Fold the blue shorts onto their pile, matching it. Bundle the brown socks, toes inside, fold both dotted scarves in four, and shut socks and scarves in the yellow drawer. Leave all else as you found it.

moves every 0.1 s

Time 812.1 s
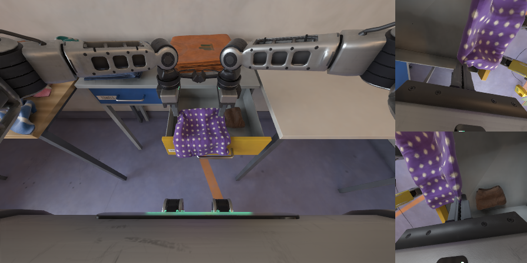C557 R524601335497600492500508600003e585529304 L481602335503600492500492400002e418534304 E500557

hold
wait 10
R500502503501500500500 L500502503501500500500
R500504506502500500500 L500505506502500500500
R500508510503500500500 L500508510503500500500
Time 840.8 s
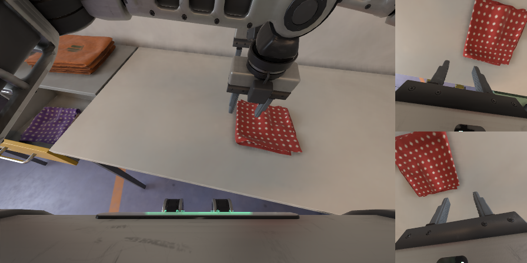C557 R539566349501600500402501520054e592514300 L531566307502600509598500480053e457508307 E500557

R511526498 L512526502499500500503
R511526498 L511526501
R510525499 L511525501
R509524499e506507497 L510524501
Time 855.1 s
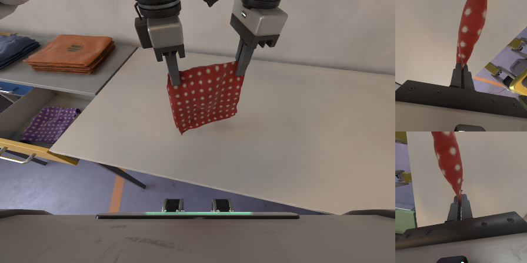C557 R527552327497600499480500598005e593503296 L487552319503600500520500402003e418513303 E500557

R489500487500514500500 L485501506500514500500
R489499488500512500500 L486500506500512500500
R491500489500510501500 L489500505500510501500
R494500492500507501500 L492500504500507501500
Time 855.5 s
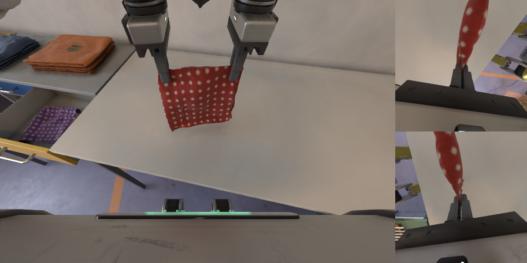C557 R522552322497600500497500600005e591501296 L482552321503600500503500400003e414515301 E500557

R496500495500505500500 L495500503500505500500
hold
hold
L500500500
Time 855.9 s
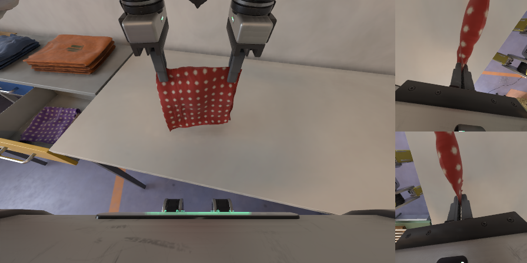C557 R522552321497600500500500600005e591501296 L481552321503600500500500400003e413515301 E500557

hold
hold
hold
hold
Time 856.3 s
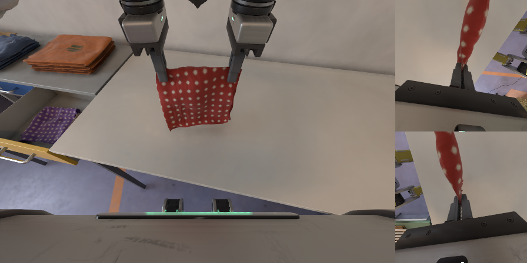C557 R522552321497600500500500600005e591501296 L481552321503600500500500400003e413515301 E500557

hold
hold
hold
hold
hold
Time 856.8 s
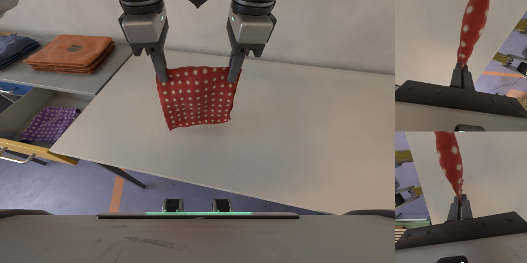C557 R522552321497600500500500600005e591501296 L481552321503600500500500400003e413515301 E500557

R500499500 L500499500e499495499
R500494500e500492499 L500495500e499491499
R500487500e500485499 L500487500e500486500
R500480500e500479499 L500480500e500481500
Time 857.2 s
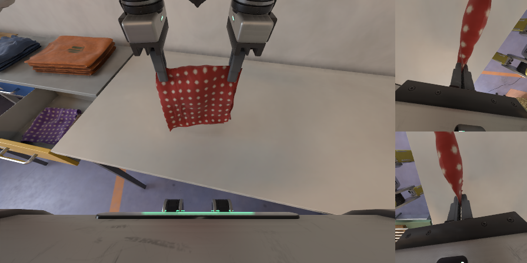C557 R522552321497600500500500600005e591500296 L481552321503600500500500400003e412514301 E500557

R500475499e500477499 L500475500e501477500
R500476499e500478500 L500476499e501478500
R500477500e500478500 L500476499e501478500
R500479501e500479500 L500478500e500479500
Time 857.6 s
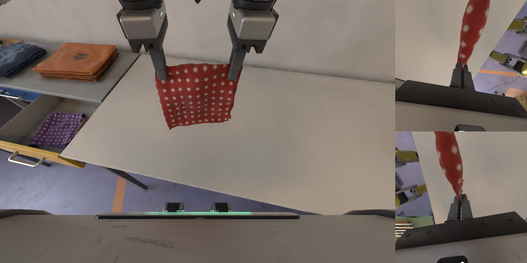C557 R522550321497600500500500600005e591498296 L481551321503600500500500400003e413513301 E500557

R500480500e500480500 L500481501e500480500
R500481500e500480500 L500481500e500480500
R500483500e500481501 L500483500e499481500
R500490500e501486501 L500490500e499486500
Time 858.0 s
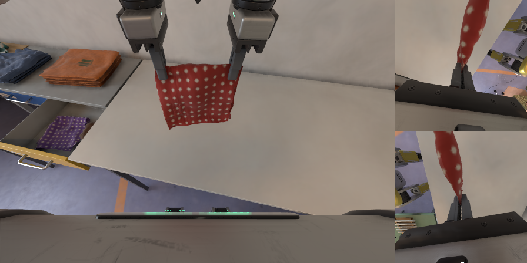C557 R522551321497600500500500600005e591500296 L481551321503600500500500400003e413514301 E500557

R500497500
hold
hold
hold
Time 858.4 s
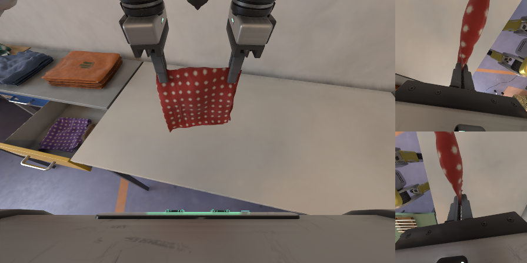C557 R522552321497600500500500600005e591500296 L481553321503600499500499400003e412515301 E500557

hold
hold
B500500499
B499500494
B497500488
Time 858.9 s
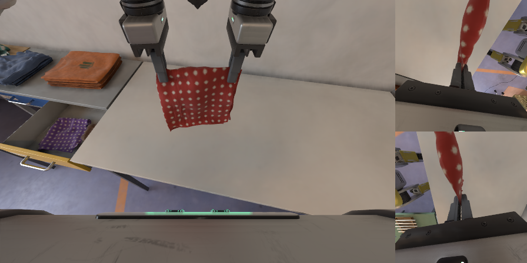C557 R522552321497600500500500600005e591500296 L481552321503600500500500400003e413515301 E500557

B495500482
B494500476
B493500469
R501500500 L501500500500501500500 B492500463
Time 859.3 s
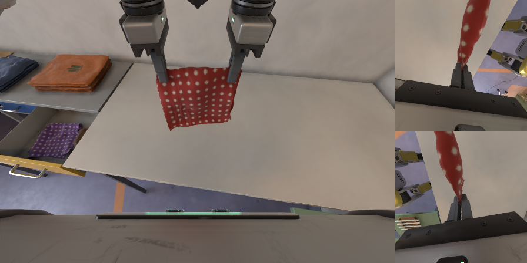C557 R522552321497600500500500600005e591500296 L481552321503600500500500400003e412515301 E500557

B491501458
B489501453
B488501448
B487500443
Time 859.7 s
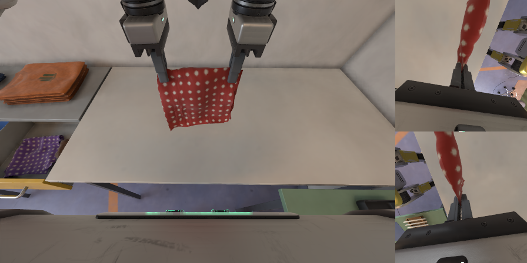C557 R522552321497600500500500600005e591500296 L481552321503600499499500400003e413515301 E500557

B486500438
B485501434
B484501430
R500499499 L500499500 B484501427
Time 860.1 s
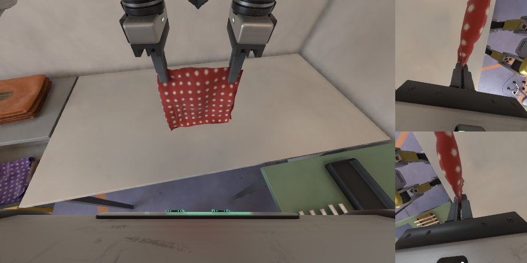C557 R522552321497600500500500600005e591500296 L481552321503600499499499400003e413515301 E500557

B483501424
R501500500 B482502421
B481502419
B481502417
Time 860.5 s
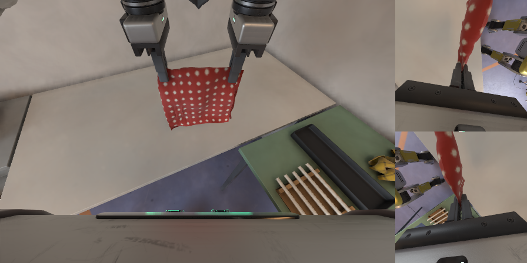C557 R522552321497600500500500600005e593500292 L481552321503600499499499400003e415515303 E500557

B481501416
B481501415
B481501414
B481502414
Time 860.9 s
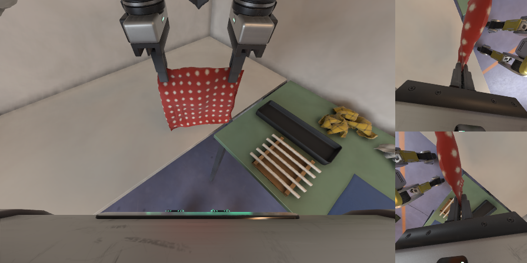C557 R522552321497600500500500600005e591500296 L481552321503600499499499400003e413514301 E500557

L500500500 B481502415
B481502416
B481501418
B482501420
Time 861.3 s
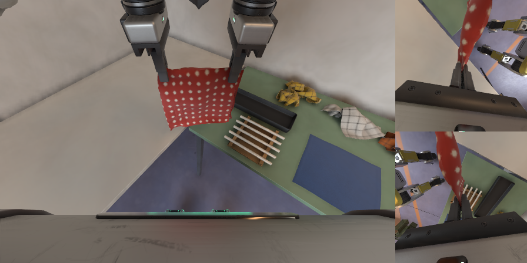C557 R522552321497600500500500600005e591500296 L482552322503600499499499400003e413515301 E500557

B482501422
B483501425
B484501428
B485501432
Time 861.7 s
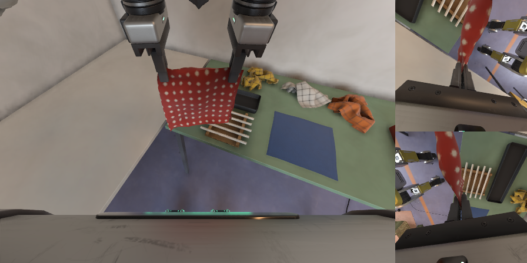C557 R522552321497600500500500600005e591500296 L481552322503600500499500400003e413515301 E500557

B485501436
B486501440
L499500499 B487501444
R499500500 B489501449
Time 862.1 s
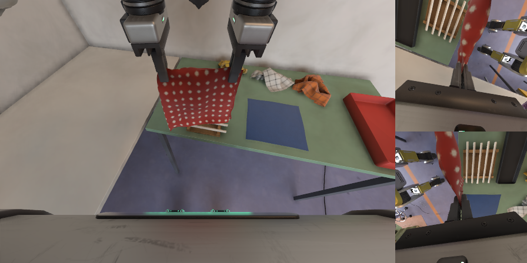C557 R522552321497600500500500600004e593500293 L481552322503600500499500400003e414515302 E500557

B490500455
B491500461
B492500466
B494500472
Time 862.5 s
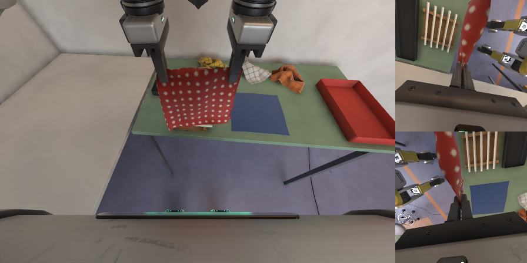C557 R522552321497600500500500600004e591500296 L481552321503600500499500400003e412515301 E500557

B495500478
R499500501 B496500484
L499500500 B498500490
hold
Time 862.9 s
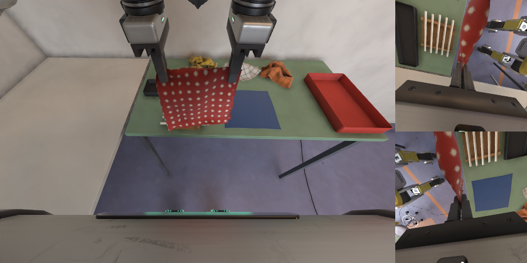C557 R522552321497600500500500600004e591500296 L481552321503600500499500400003e412515301 E500557

B496500500
B490500501
B484500500
B477500500
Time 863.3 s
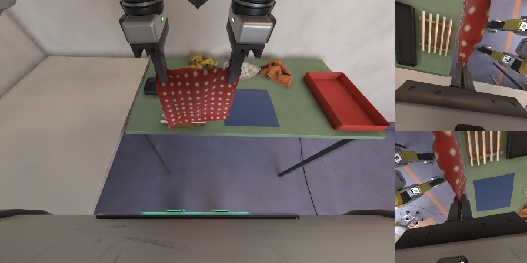C557 R522552321497600500500500600004e591500296 L481552321503600499499499400003e412515301 E500557

B471500500
B465500500
B460500500
B454500500
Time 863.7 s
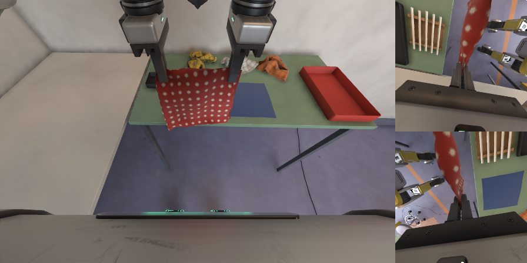C557 R522552321497600500500500600004e591500294 L481552321503600499499499400003e412515298 E500557

B449500500
B445500500
B441500500
B438500500
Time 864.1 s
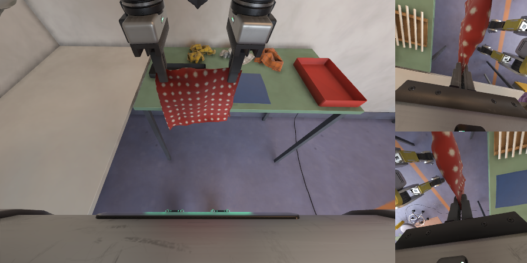C557 R522552321497600500500500600004e591500296 L481552321503600499499499400003e412515301 E500557

B434500499
B431500499
B429500500
B428500500
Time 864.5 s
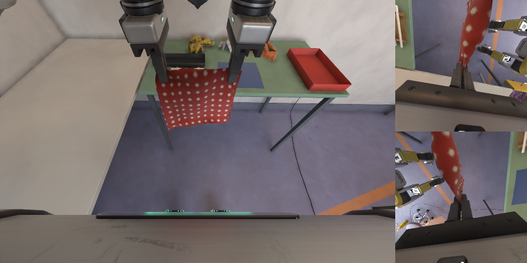C557 R522552321497600500500500600004e591500296 L481552321503600500499500400003e412515301 E500557

B427500500
B427500500
B427500500
B428500500
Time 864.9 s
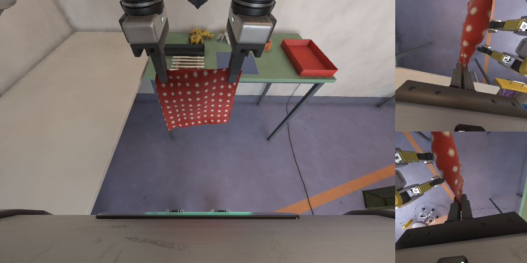C557 R522552321497600500500500600004e591500296 L481552321503600500499500400003e412515301 E500557

B429500500
B431500500
B433500500
B436500500
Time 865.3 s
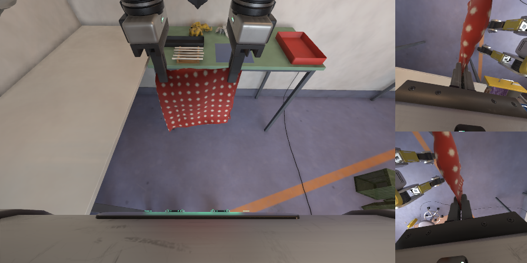C557 R522552321497600500500500600004e591500296 L481552321503600500499500400003e412515301 E500557

B440500500
B444500500
B449500500
B453500500
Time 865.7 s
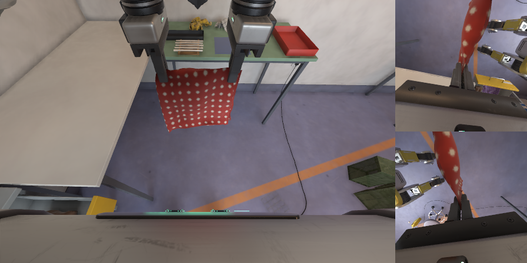C557 R522552321497600500500500600004e591500296 L481552321503600500499500400003e412515301 E500557

B458500500
B464500500
B470500500
B476500500
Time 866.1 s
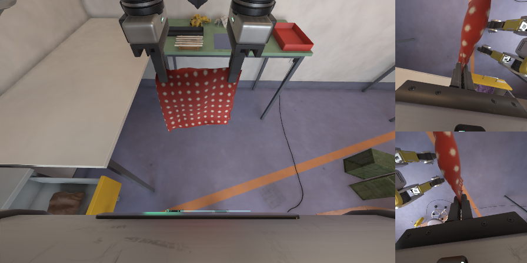C557 R522552321497600500500500600004e591500296 L481552321503600500499500400003e412515301 E500557

B482500500
B488500500
hold
B499500502
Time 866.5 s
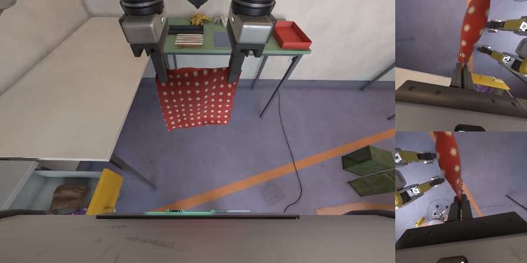C557 R522552321497600500500500600004e591500296 L481552321503600500499500400003e412515301 E500557

B500500508
B500500515
B500500523
R499500500 L499500500 B500500529
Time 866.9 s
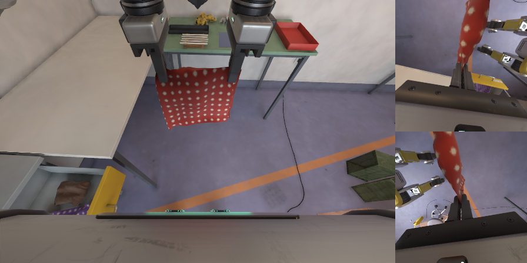C557 R522552321497600500500500600004e591500296 L481552321503600500499500400003e412515301 E500557

B500500536
B500500542
B499500548
L499500500 B499500554
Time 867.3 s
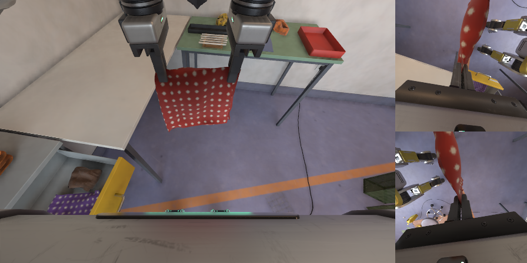C557 R521552321497600500500500600004e591500296 L481552321503600500499500400003e412515301 E500557

B500500559
R499500500 L499500500500499500500 B501500564
L500500500 B500500568
B500500572
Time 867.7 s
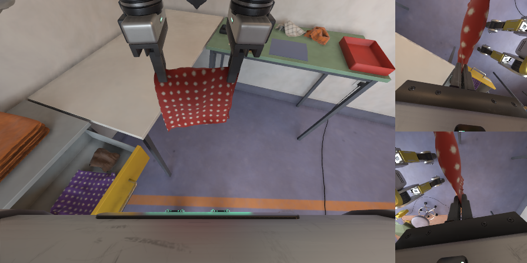C557 R521552321497600500500500600004e588500298 L481552321503600500500500400003e410515298 E500557

B500500575
B500500579
B500500581
B500500583
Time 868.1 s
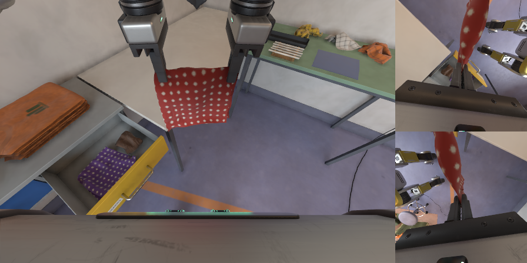C557 R521552321497600500500500600004e590500296 L481552321503600500500500400003e412515301 E500557

B500500584
B500500585
B500500585
B500500584
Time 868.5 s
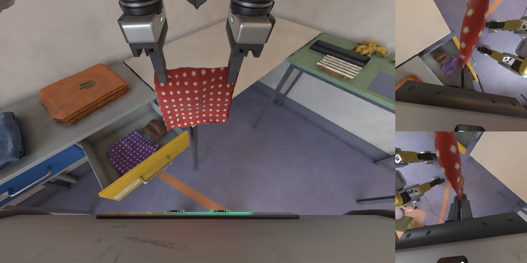C557 R521552321497600500500500600004e590500296 L481552321503600500500500400003e412515301 E500557

B500500583
B500500581
B500500579
B500500576
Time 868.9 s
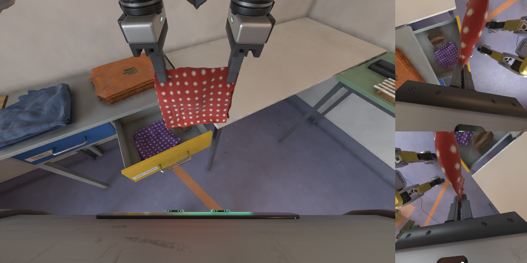C557 R521552321497600500500500600004e590500296 L481552321503600500500500400003e412515301 E500557

B500500573
B500500569
B500500565
B500500560
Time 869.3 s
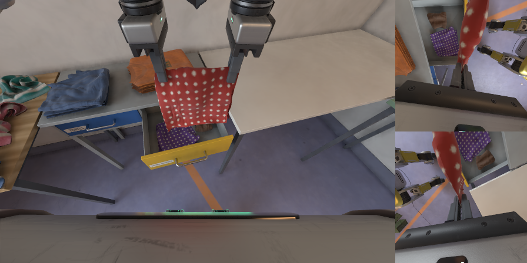C557 R521552321497600500500500600004e589500298 L481552321503600500500500400003e410515298 E500557

B500500555
B500500549
B500500543
B500500537
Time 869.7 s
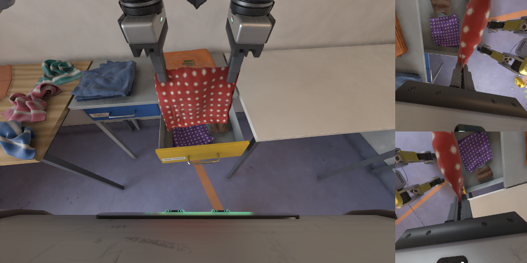C557 R521552321497600500500500600004e591500296 L481552321503600500500500400003e412515301 E500557

R501500500 B500500530
L501500500 B500500524
B500500517
R501500500 L501500500 B500500510
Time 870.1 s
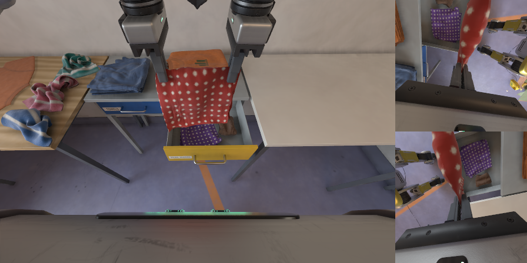C557 R521552321497600500500500600004e591500296 L481552321503600500500500400003e412515301 E500557

hold
hold
R500503497499500500500 L500503497499500500500
R500507494498500500500 L500507494498500500500
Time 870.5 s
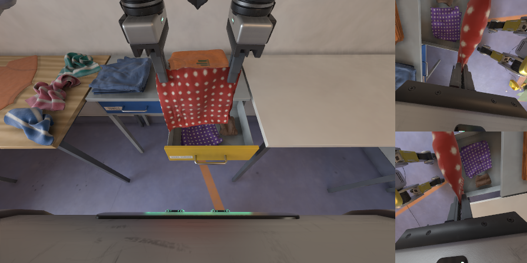C557 R522553321497600500500500600004e591500296 L481553321503600499500499400003e412515301 E500557

R500513490497500500500 L500513490497500500500
R500517486496500500500 L500517486496500500500
R500520483496500500500 L500520483496500500500
R500521482495500500500 L500521482495499500500
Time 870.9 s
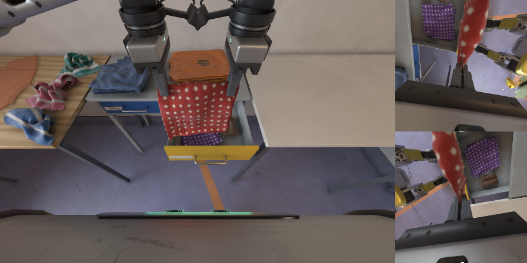C557 R522560315497600495500506600004e592504297 L481559315503600494500494400003e411519301 E500557

R499521482495500500500 L499522481495499500500
R499522482495500500500 L499522481495500500500
R500522481495499500500e503508501 L500522481495500500500
R500521482495499501500 L500521482494500500500
